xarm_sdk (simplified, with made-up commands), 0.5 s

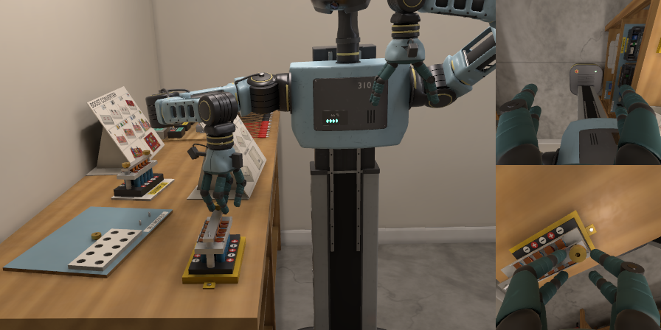R 408 -313 975, 0 0 -100, -89 45 0, 33, tips 19 -24 131, 19 24 131, -19 23 131, -19 -24 131. L 308 101 1187, 0 0 -100, 0 -100 0, 112, tips 19 66 131, 19 -66 131, -19 -66 131, -19 66 131. Base. Camera 1532 -133 1390, -96 -10 -28, -9 99 -5
right.set_servo_cartesian([408.3, -312.6, 975.5, 179.8, -0.1, -117.0])
right.set_gripper_position(248)
right.move_thumb(18.5, -24.3, 130.8)
right.move_index(18.6, 24.5, 131.3)
right.move_middle(-18.6, 23.5, 131.1)
right.move_ring(-18.6, -23.6, 131.1)
left.set_servo_cartesian([308.0, 101.5, 1187.0, -179.9, 0.1, 0.0])
left.set_gripper_position(850)
left.move_thumb(18.6, 66.1, 131.0)
left.move_index(18.6, -66.1, 131.0)
left.move_middle(-18.6, -66.1, 131.0)
left.move_ring(-18.6, 66.1, 131.0)
base.move(0.0, 0.0, 0.0)

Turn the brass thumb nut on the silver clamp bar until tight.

right.set_servo_cartesian([385.6, -317.6, 975.1, 179.9, -0.1, -37.9])
right.set_gripper_position(253)
right.move_thumb(18.5, -24.2, 130.8)
right.move_index(18.6, 24.6, 131.4)
right.move_middle(-18.6, 23.3, 131.1)
right.move_ring(-18.6, -24.2, 131.4)
left.set_servo_cartesian([308.0, 101.3, 1187.0, -179.9, 0.2, 0.0])
base.move(0.1, 0.0, 0.0)
